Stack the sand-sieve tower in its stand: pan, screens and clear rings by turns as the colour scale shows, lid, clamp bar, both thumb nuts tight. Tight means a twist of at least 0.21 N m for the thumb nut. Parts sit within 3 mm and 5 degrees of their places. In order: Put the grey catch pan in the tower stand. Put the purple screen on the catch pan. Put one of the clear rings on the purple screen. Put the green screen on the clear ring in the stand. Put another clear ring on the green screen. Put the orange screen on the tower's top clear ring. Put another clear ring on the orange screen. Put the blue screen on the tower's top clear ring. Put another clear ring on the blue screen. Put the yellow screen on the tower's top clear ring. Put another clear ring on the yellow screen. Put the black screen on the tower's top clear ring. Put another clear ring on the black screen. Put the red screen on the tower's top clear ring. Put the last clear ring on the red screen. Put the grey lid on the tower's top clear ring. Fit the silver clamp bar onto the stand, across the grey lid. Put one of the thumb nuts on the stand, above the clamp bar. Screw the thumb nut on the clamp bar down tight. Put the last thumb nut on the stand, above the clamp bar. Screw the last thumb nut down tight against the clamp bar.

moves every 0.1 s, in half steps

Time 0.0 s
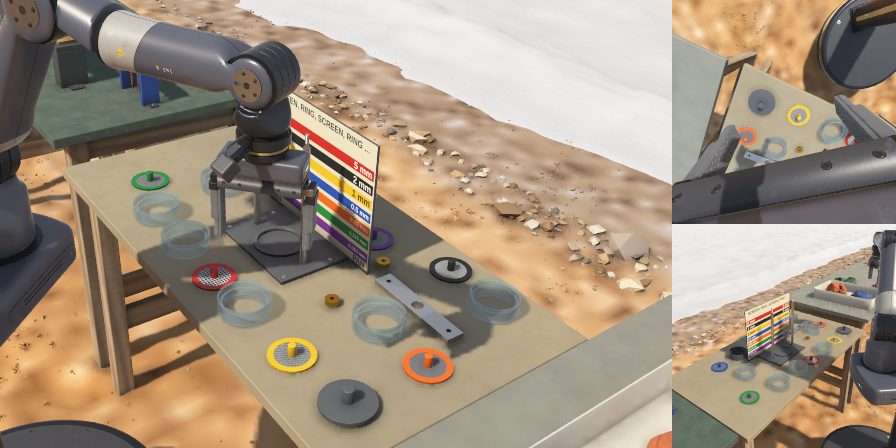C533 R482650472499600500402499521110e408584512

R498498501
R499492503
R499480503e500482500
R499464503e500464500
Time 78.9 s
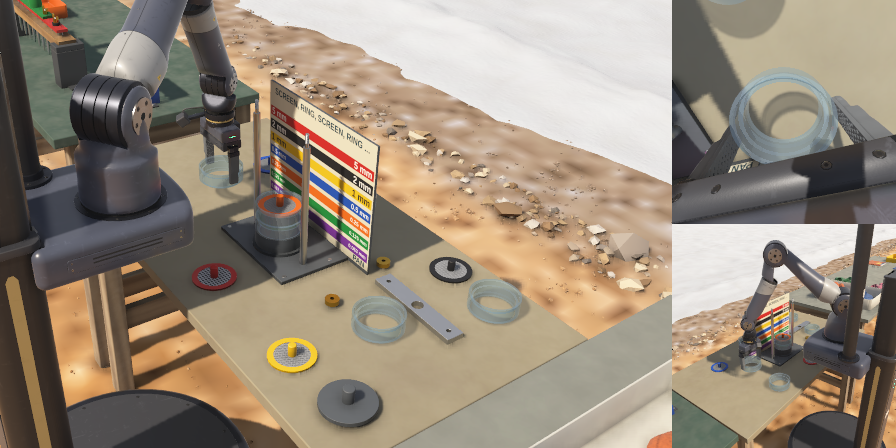C533 R443728661500600500442500581104e434591630

R505450402500498500500
R505456399
R505458399
R508458400
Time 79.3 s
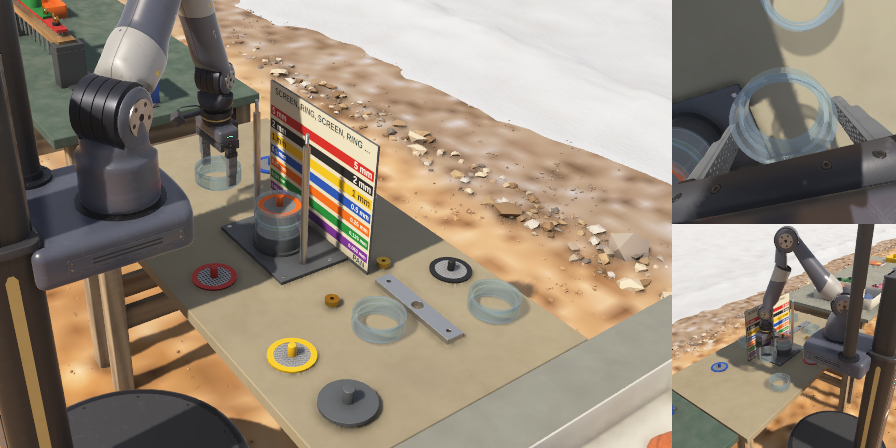C533 R444718639500600501441499581104e435578617

R512458400
R521458402
R533458406
R550460417497498499500
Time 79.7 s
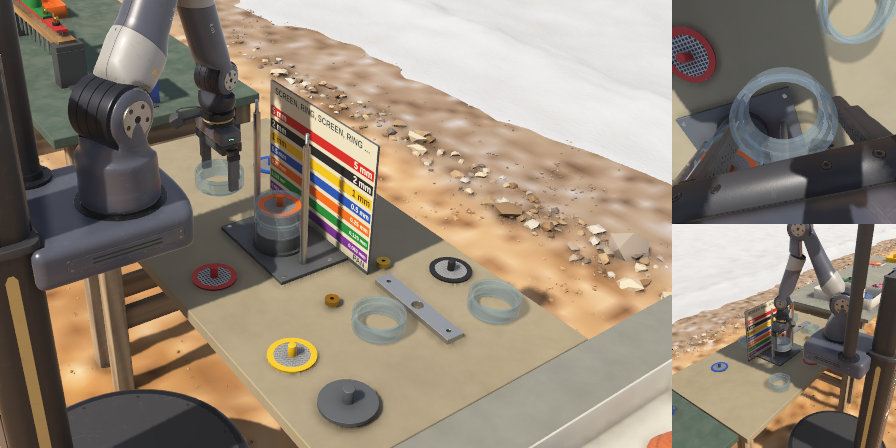C533 R449709618500600501441499581104e438568601

R568462430
R585466447
R594472463
R591488485
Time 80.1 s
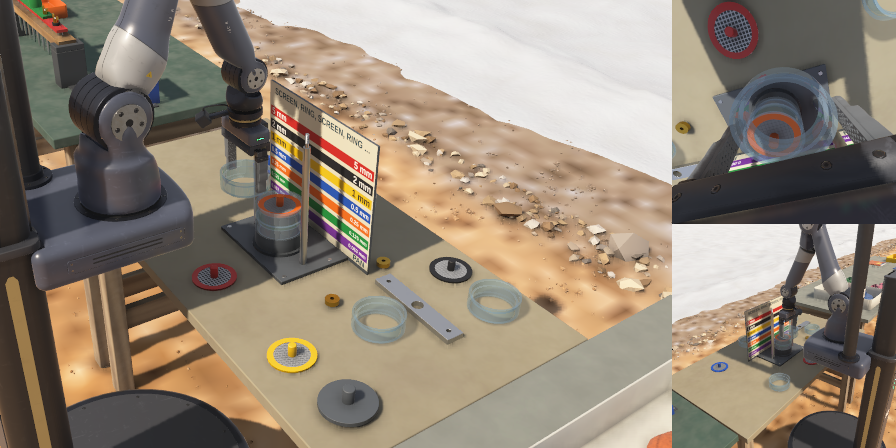C533 R465702607500600500440499580104e443564587

R583506502499502498500
R565518515
R545518520502502499500
R522512513
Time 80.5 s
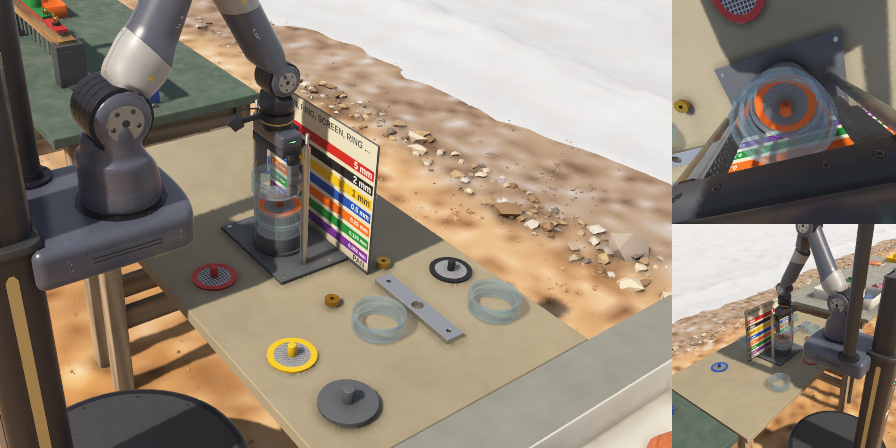C533 R479705609500600500441500581104e452568589

R507504503
hold
hold
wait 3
R498498501
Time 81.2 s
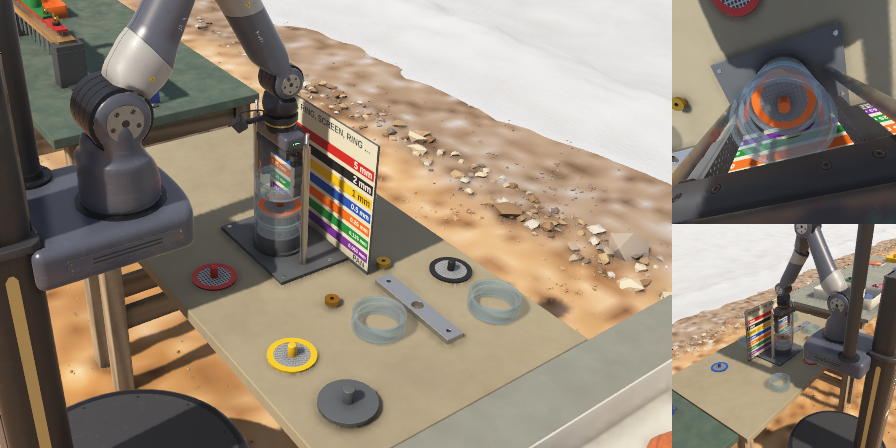C533 R480705609500600501441500581104e453569589

hold
hold
hold
R499508498
R500518500
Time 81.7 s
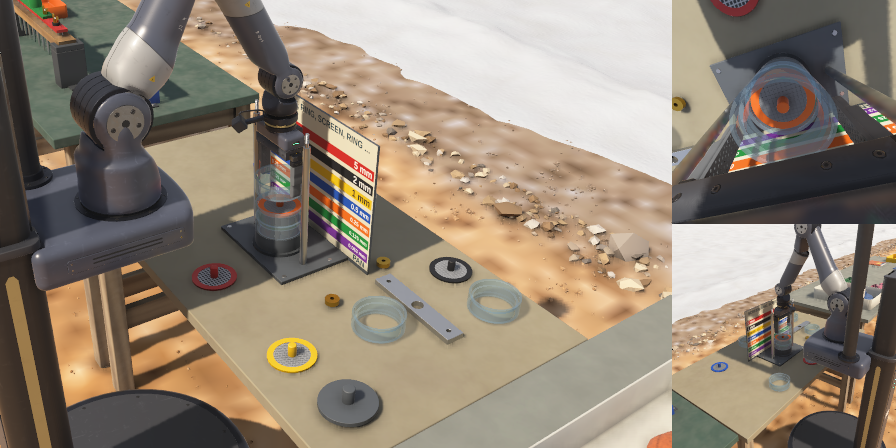C533 R480706610500600501441500581104e453570590

R500524500
R500526500
R499522498
R499516498
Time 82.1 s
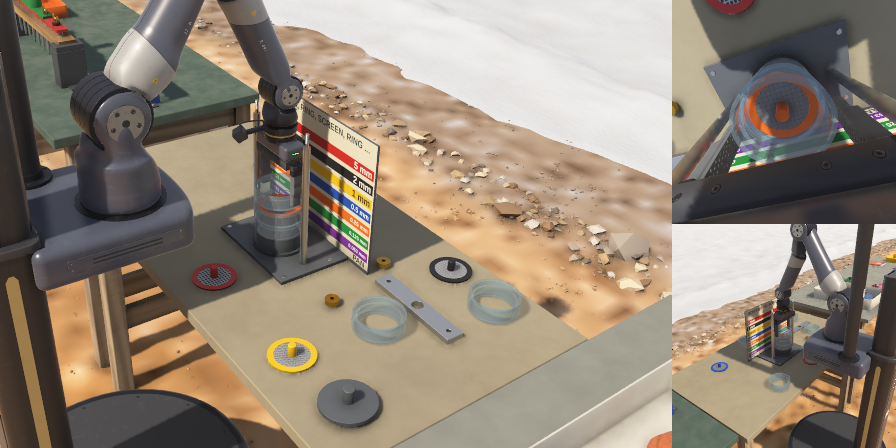C533 R480711610500600501441500581104e457573593

R499510498
hold
R499500498
R499500498
hold
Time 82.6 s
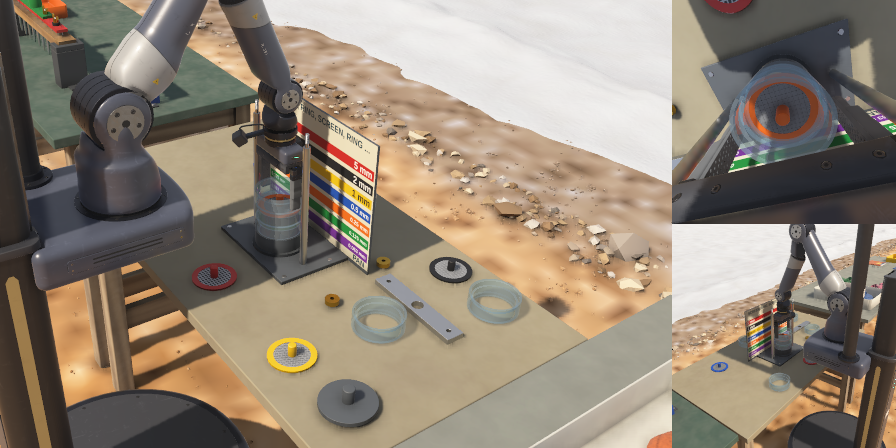C533 R480713610500600501441500581104e458574594

hold
R499500498500500500510
hold
hold
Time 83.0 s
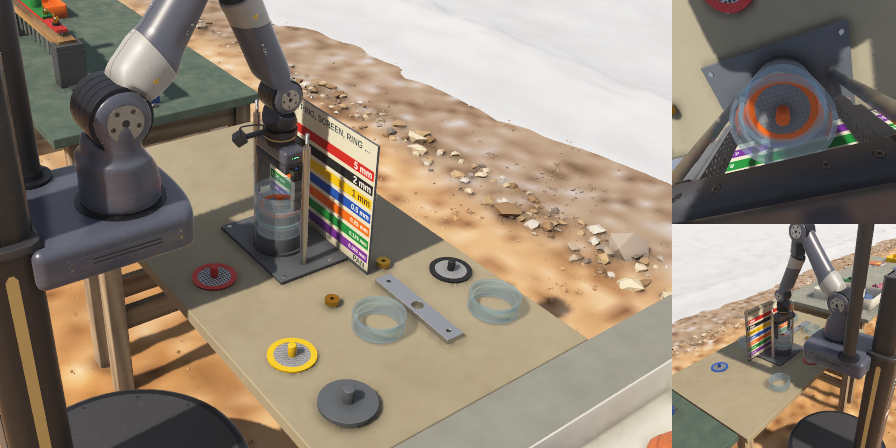C533 R480713610500600501441500581110e458574594

hold
R499494498
R490474492
R477454485500500500460
R457448482500500500460
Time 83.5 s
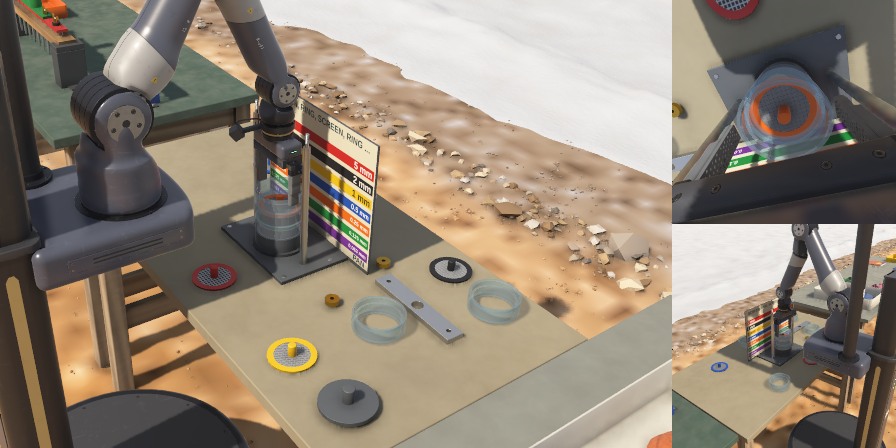C533 R478708608500600501441500581108e454570591

R435458485500500500460
R416478503500500500460
R405496524500502500460
R407512544498502501460
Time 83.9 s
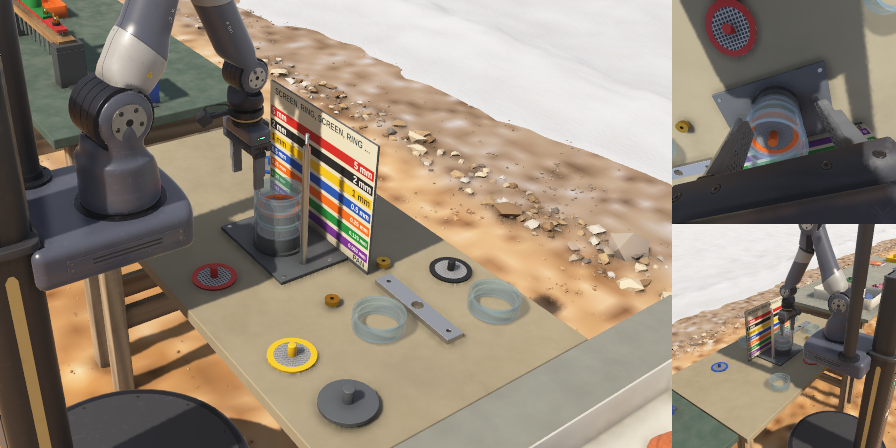C533 R461703609501600500442500581072e441564590

R418520558501502502462
R440526575501502502500
R461530591
R480530600501502502500
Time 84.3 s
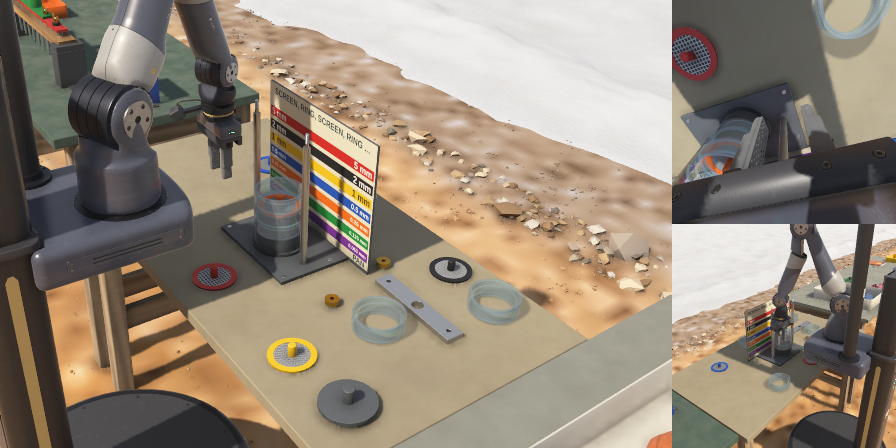C533 R447708625501600500443501582036e435568603

R495528601
R506528604501502502500
R512528602
R516528602502502499500
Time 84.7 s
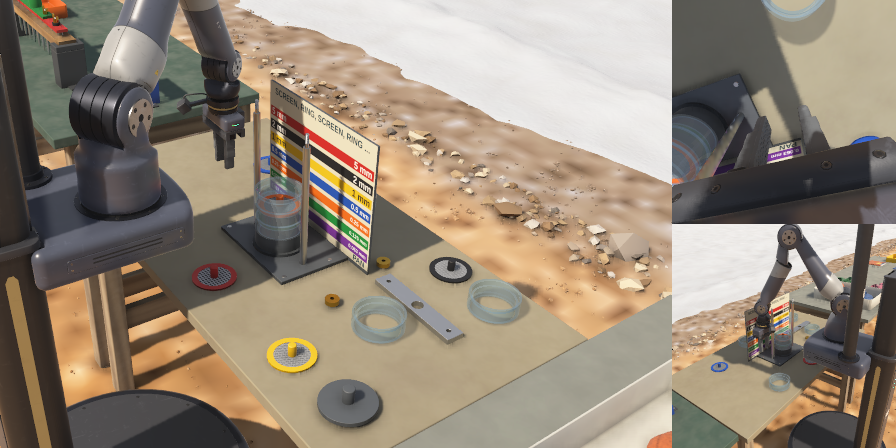C533 R448714647500600499444501583034e435578617

R518526601
R519526598
R522526596501500502500
R527526596
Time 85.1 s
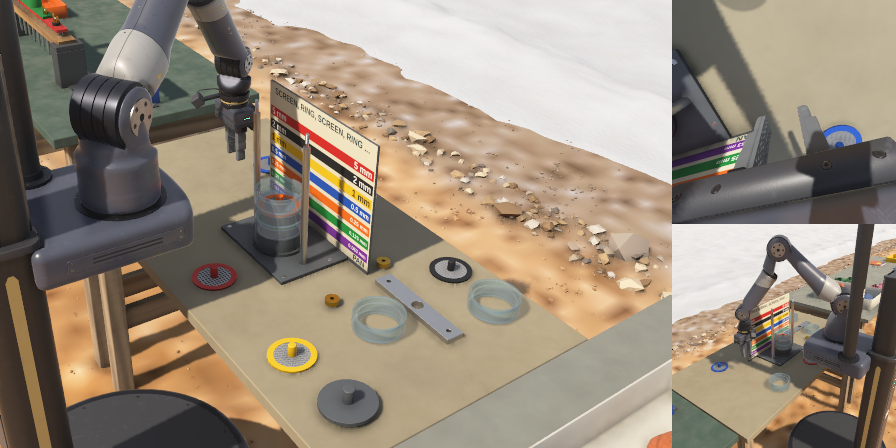C533 R452721669500600499444501583034e437590628

R533528594502498499500
R541530589
R548528581503496501500
R550524573
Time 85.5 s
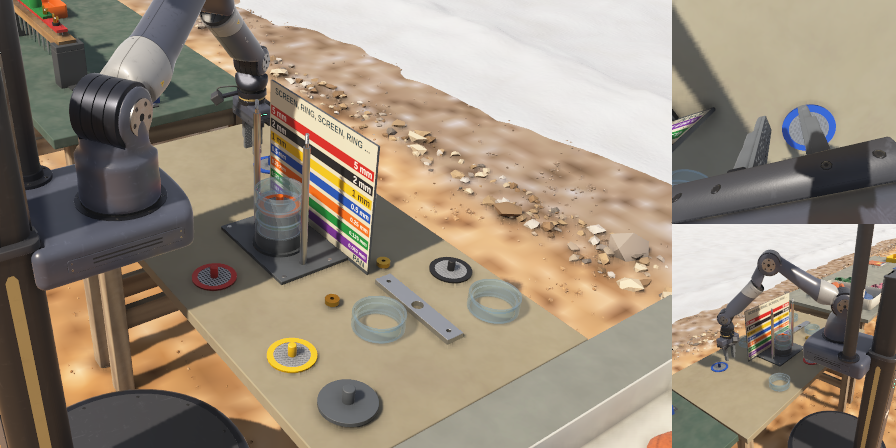C533 R461727689500600500443500582034e441605637

R547522563502498499500
R540518551502498499500
R529512536
R514504520
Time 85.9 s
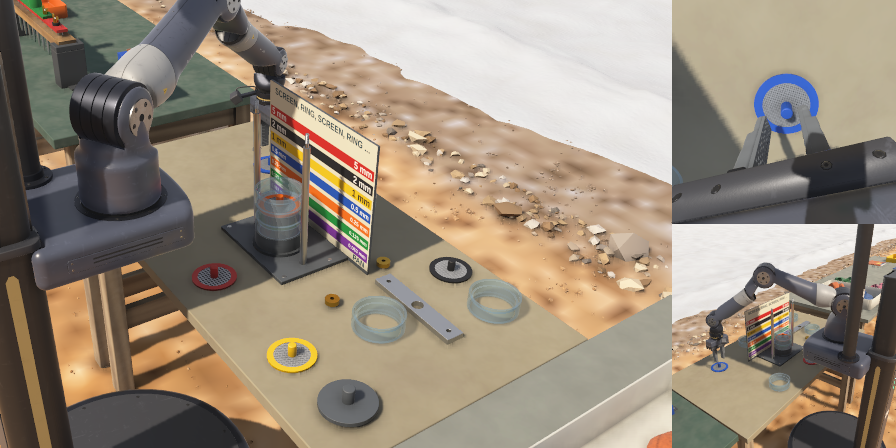C533 R469732701500600500442500581034e445618641

hold
hold
hold
R501510497
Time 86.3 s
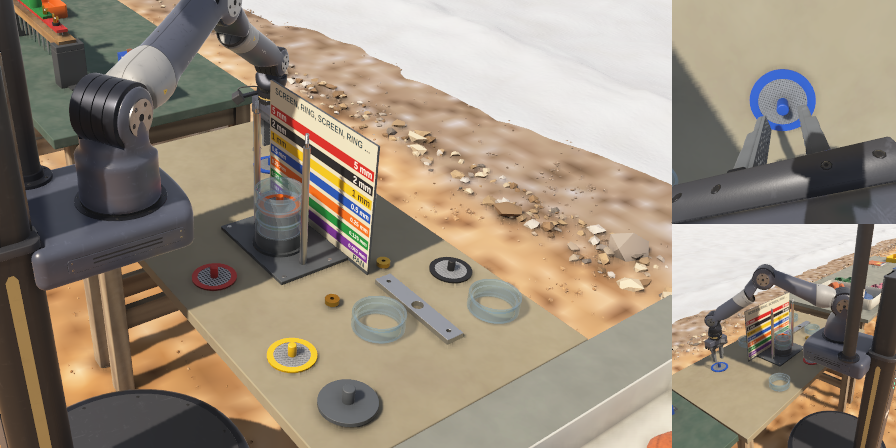C533 R470732702500600500442500581034e445619641

R502522496
R501532495
R501534497
R499532498
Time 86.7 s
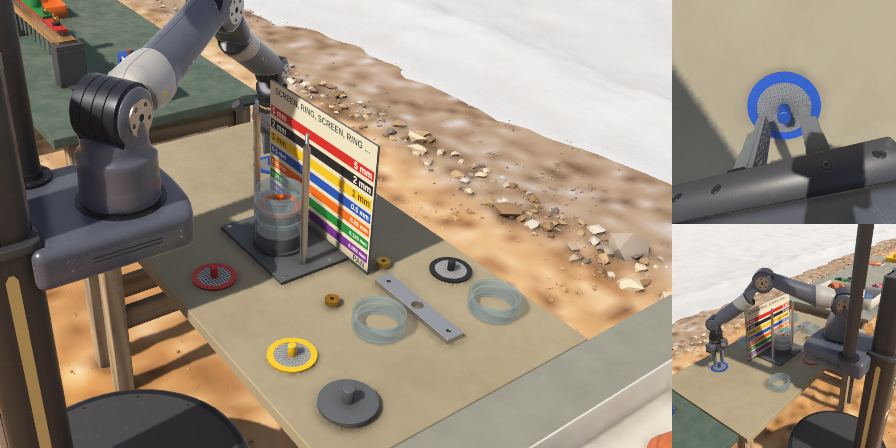C533 R470739701500600500442500581034e446624642

R499522498
R499512498
R499504498
hold
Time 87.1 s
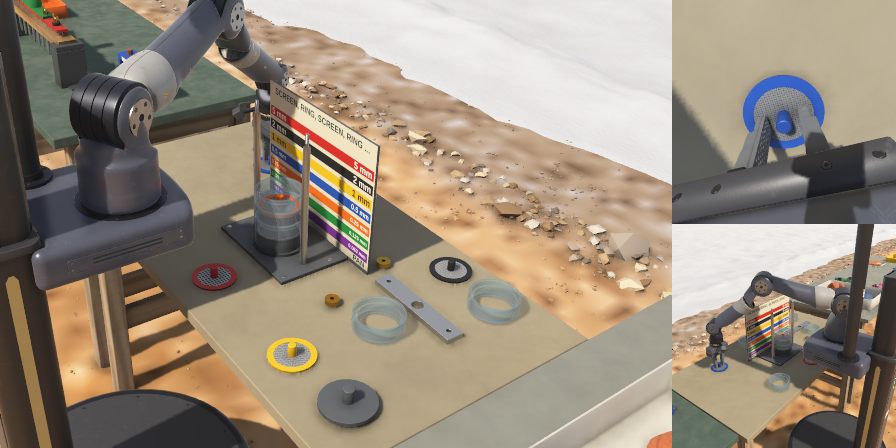C533 R470742702500600500442500581034e446627643

R501500497500500500474
hold
hold
hold
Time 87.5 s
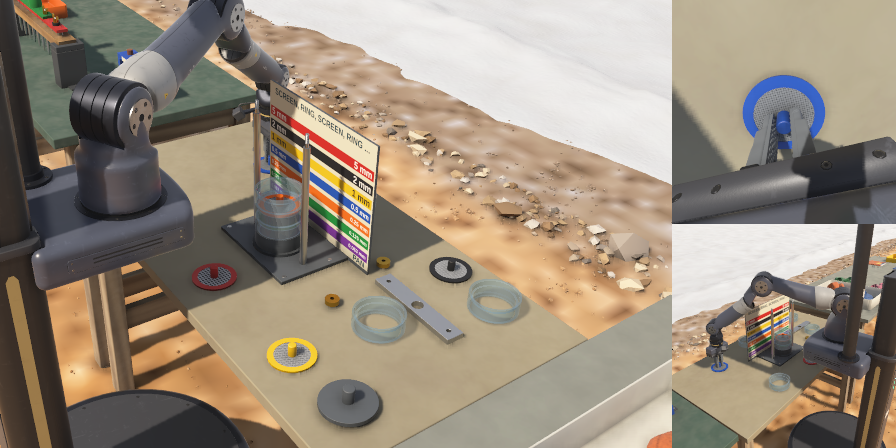C533 R470742702500600500442500581016e446627643

hold
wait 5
R498496497
hold
hold
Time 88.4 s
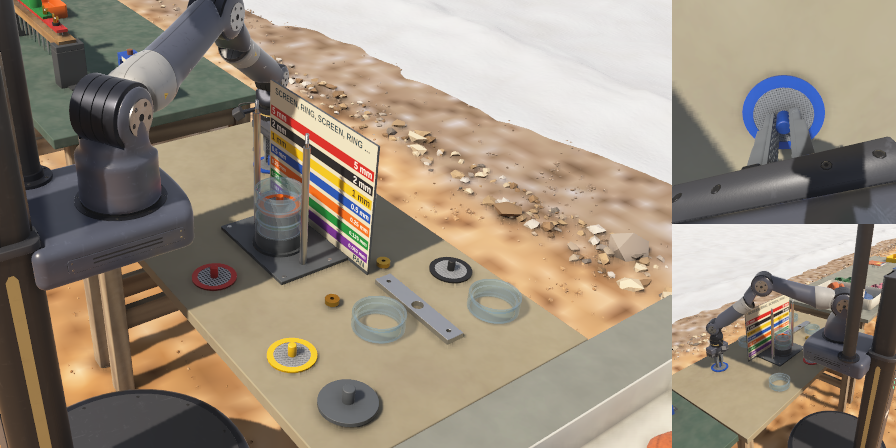C533 R470742701500600500442500581015e446627643

hold
R497472490
R489448481
R475438459
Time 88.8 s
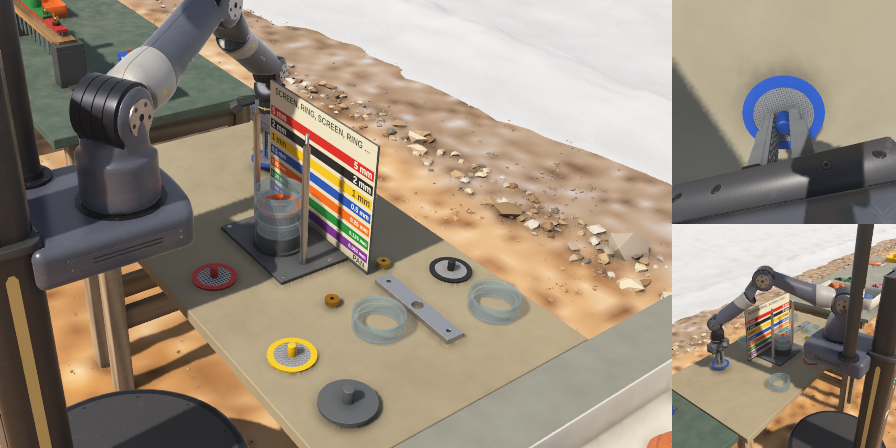C533 R468735699500600501442500581015e445621641

R461444435
R453450421
R452458415
R453462409498502501500
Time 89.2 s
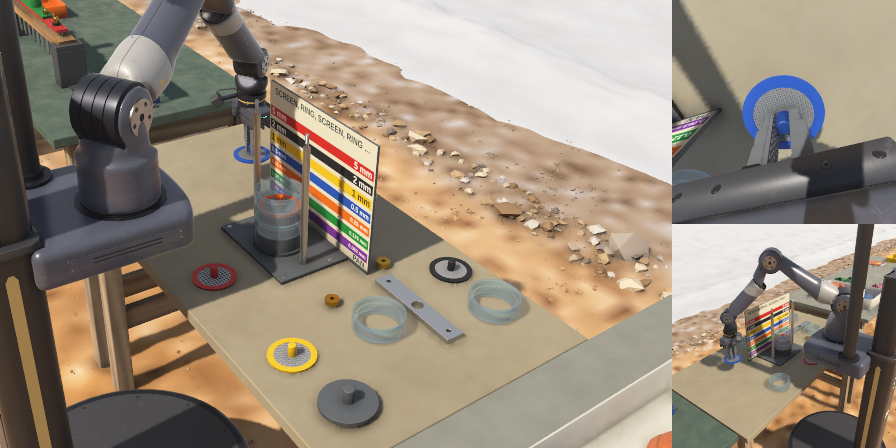C533 R458725682500600501442500581015e440601634

R456464407
R463464403
R472464402
R477464399
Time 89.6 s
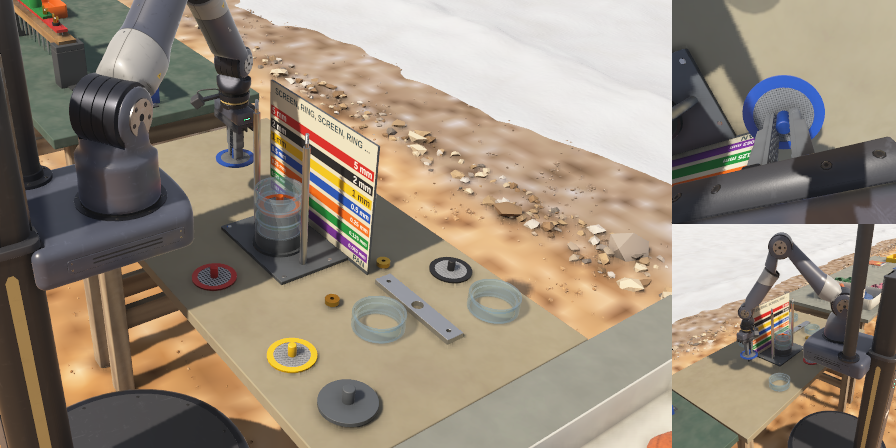C533 R451718661500600500442500582015e437586625

R480466400
R482466399
R484464398
R488462398499498498500
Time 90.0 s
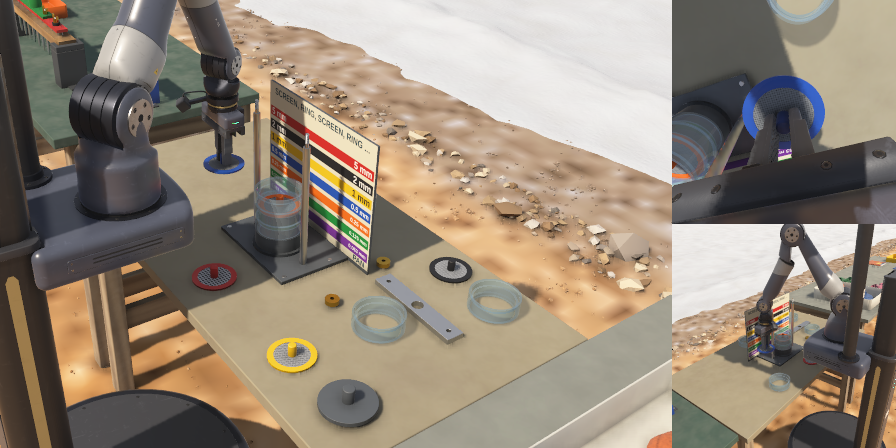C533 R447710639500600500442500582015e435574612

R495462398
R505464399
R519464403
R541466413498498501500
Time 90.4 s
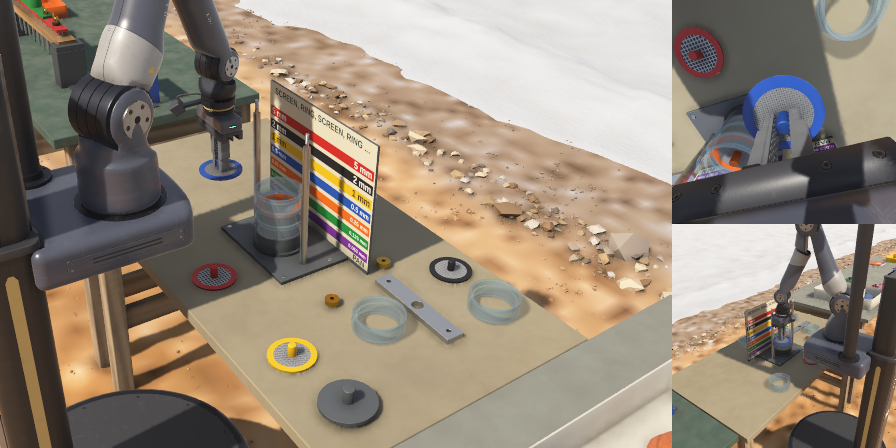C533 R449702618500600501442500581015e434564596

R564470424
R585480443
R595492460
R594504482499500498500
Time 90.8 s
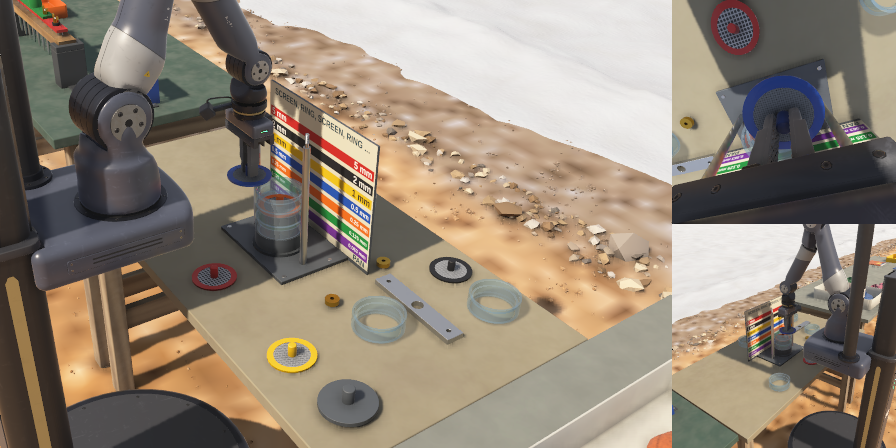C533 R467699607499600500441499581015e440562585

R583514499
R567518511
R549518515
R524510509
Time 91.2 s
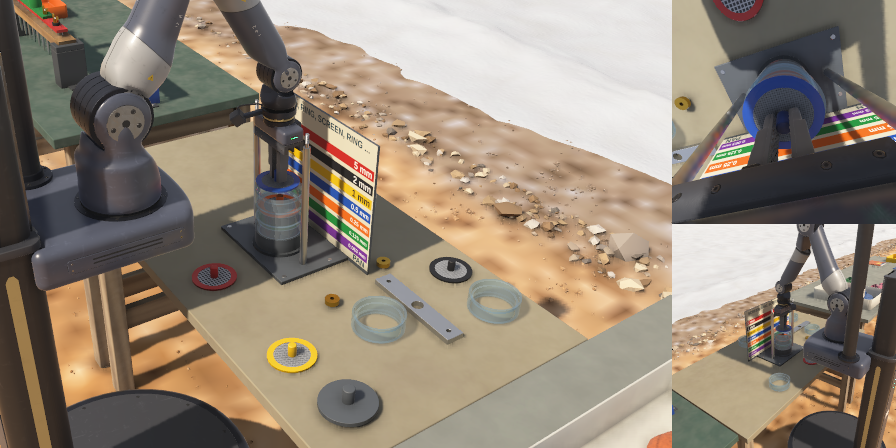C533 R480703609500600500441500581015e450567588

R507502503500502500500
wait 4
R500500500
hold
hold
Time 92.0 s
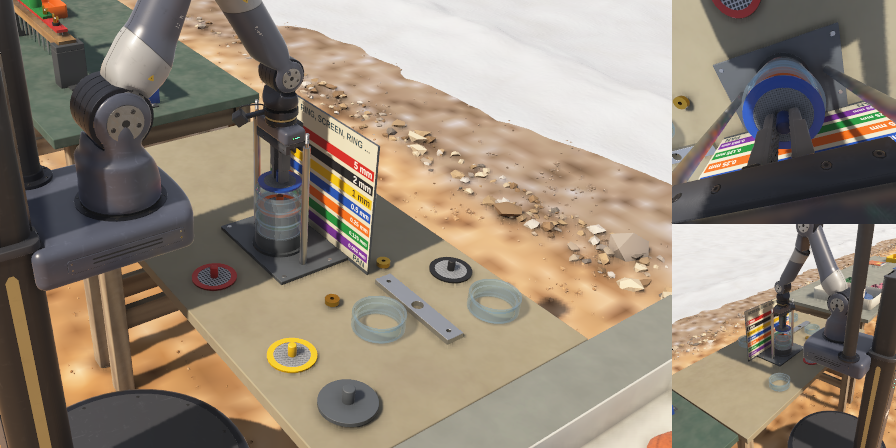C533 R480703610500600500442500581015e451568588

R499500498
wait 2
R499504498
R501512497
R501520497
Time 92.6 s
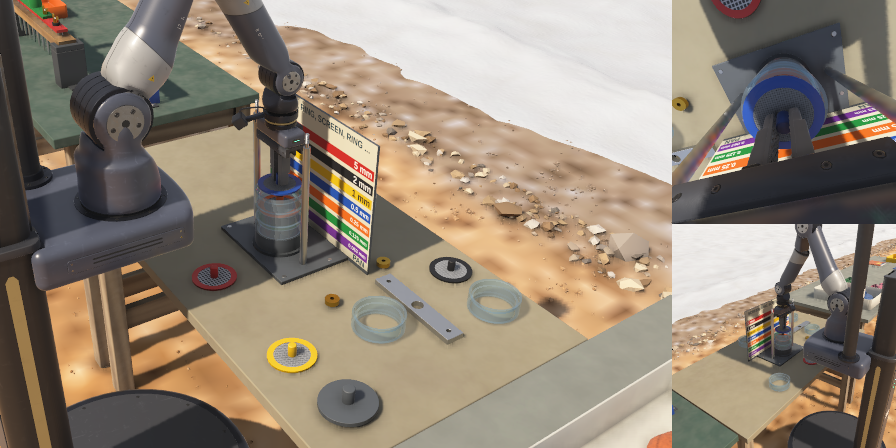C533 R480705609500600500442500581015e452568589

R500524500
R500522500
R499516498
R499508498
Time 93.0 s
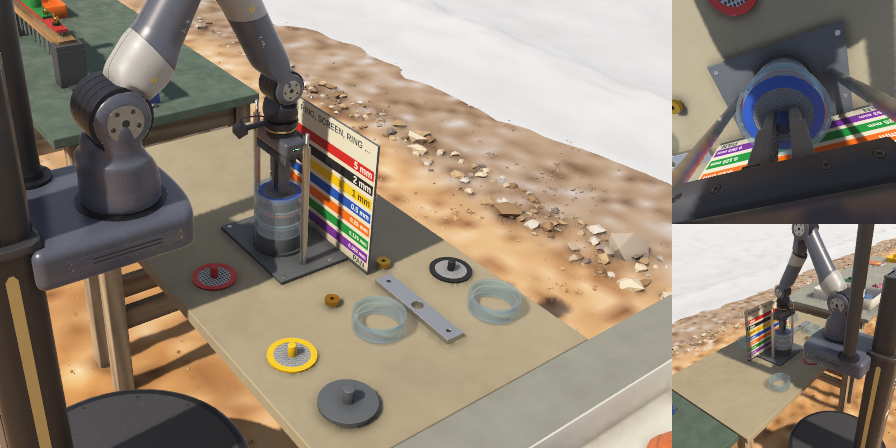C533 R480709610500600500442500581015e455571591

R499504498
hold
hold
R499500498500500500512
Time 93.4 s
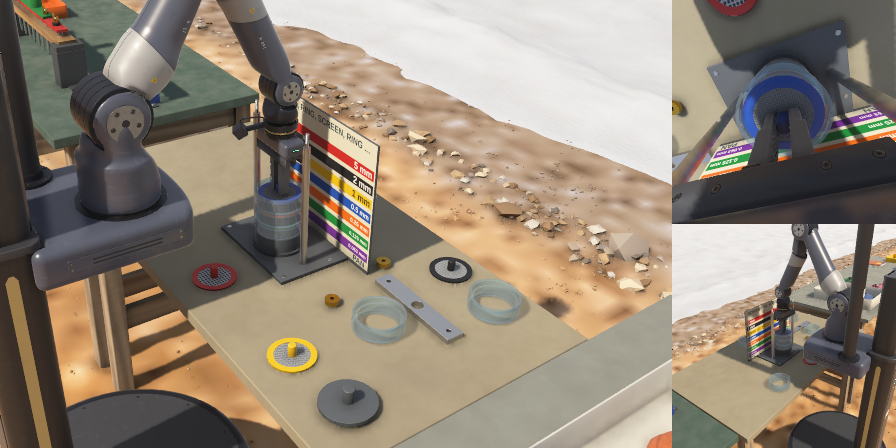C533 R480709610500600500442500581015e455572592

hold
hold
hold
R495486496
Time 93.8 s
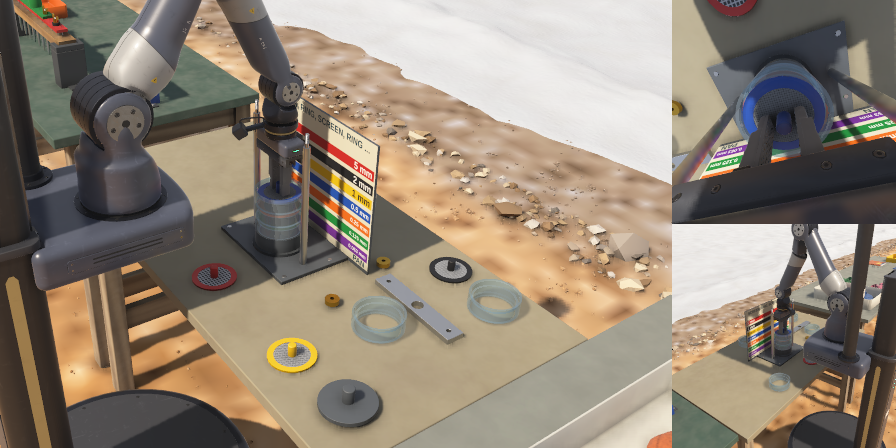C533 R480709609500600500442500581027e456572592

R487462489
R476454475500500500540
R467464457500500500540
R470482434500500500540
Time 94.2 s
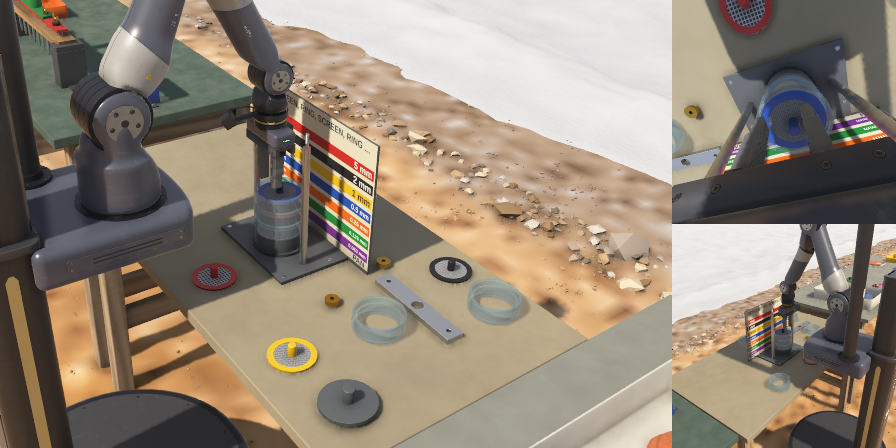C533 R474701603500600500442500581043e448565585

R485502411500500500540
R501518400500500500540
R515526400499500498540
R535532407499500498540
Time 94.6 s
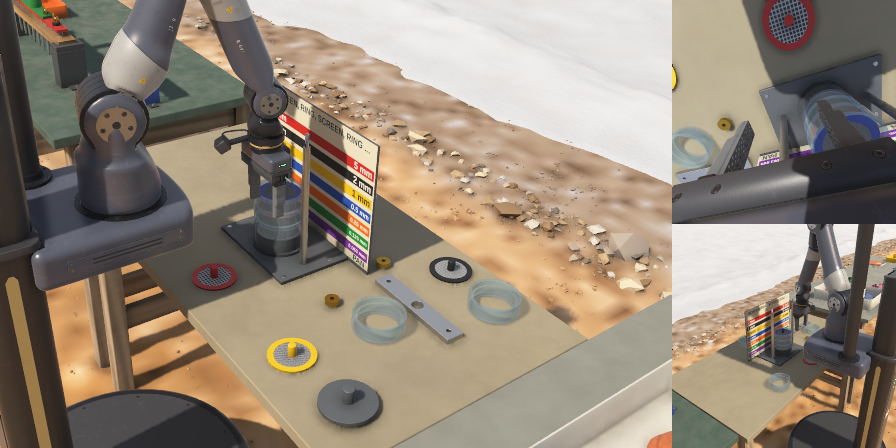C533 R475705582500600501442500581079e452565575

R553534417498500501535
R569536429
R579536437
R583536444
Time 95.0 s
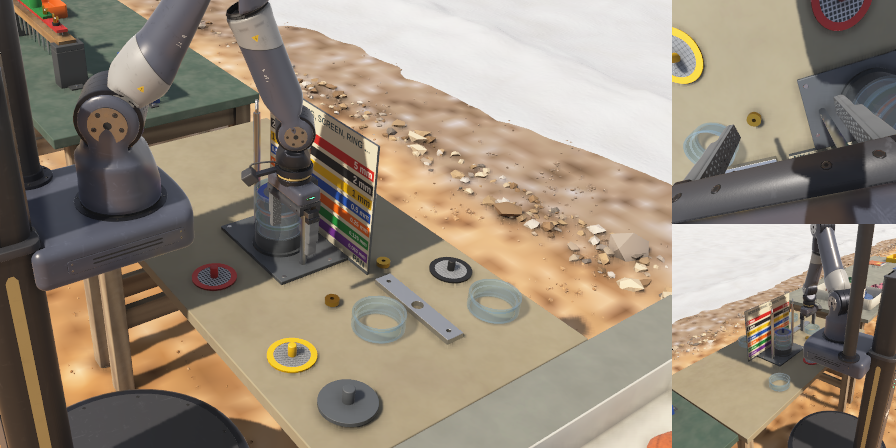C533 R491713567499600501442499581110e465572566

R585536447
R585536447
R583536448499500498500
R583536448
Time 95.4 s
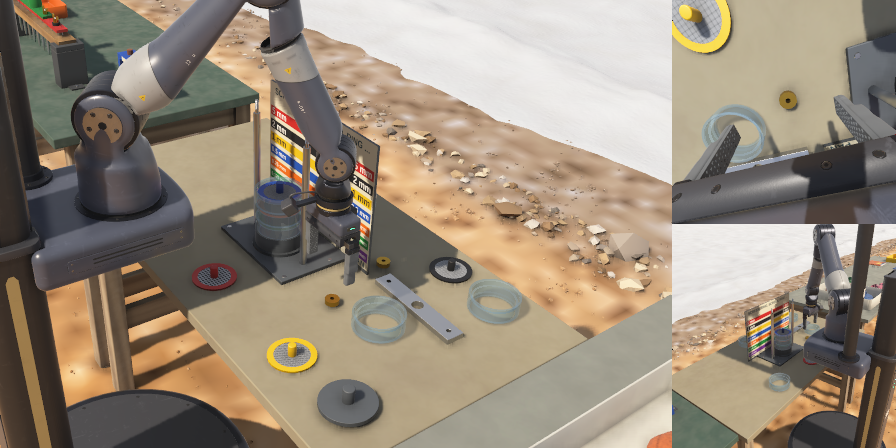C533 R509721556499600501442499581110e477582558

R583534451
R577532454
R569528459
R557522464
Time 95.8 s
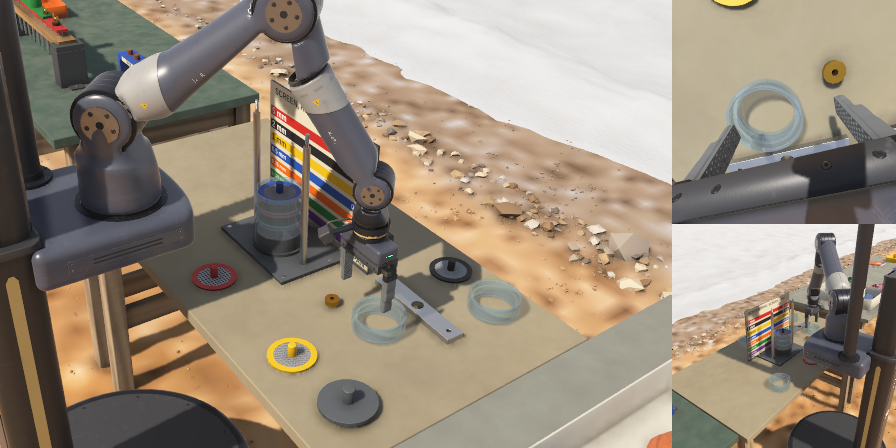C533 R525728547500600500442499581110e486593551

R545518471
R529512483
R512504493
hold
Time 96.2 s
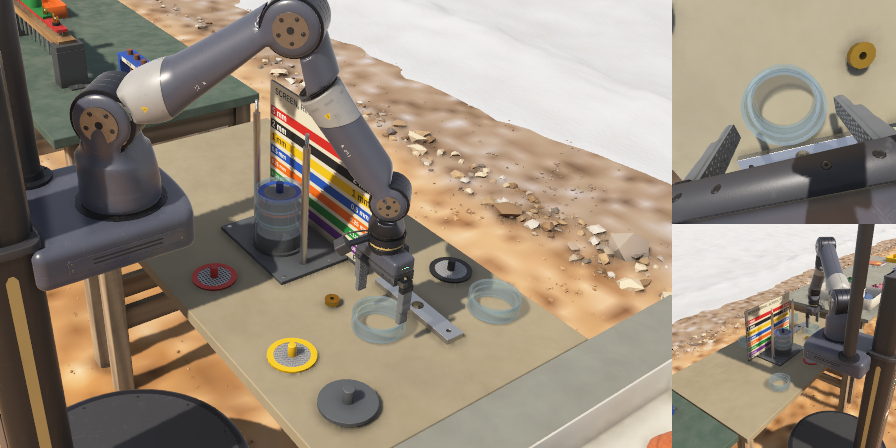C533 R531730543500600500442500581110e489598549

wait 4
R498500501
hold
R498498501
R498498501
hold
R498500501
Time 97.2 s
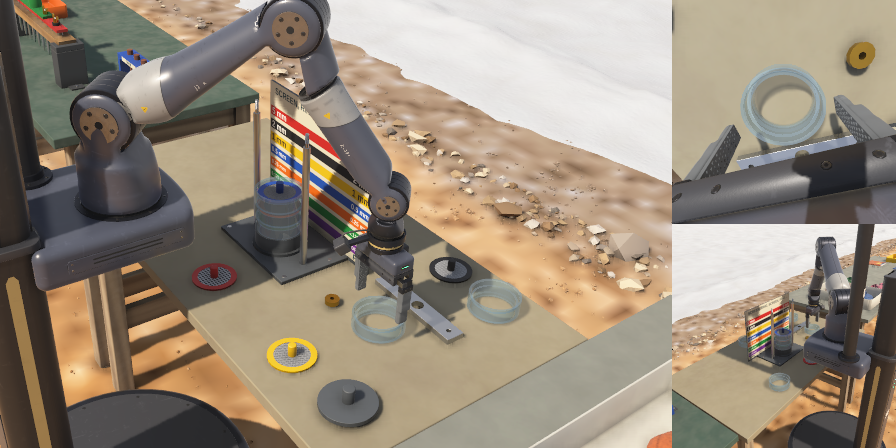C533 R531730543500600500442500581110e489598549

R500506500
R500516500
R500528500
R500536500
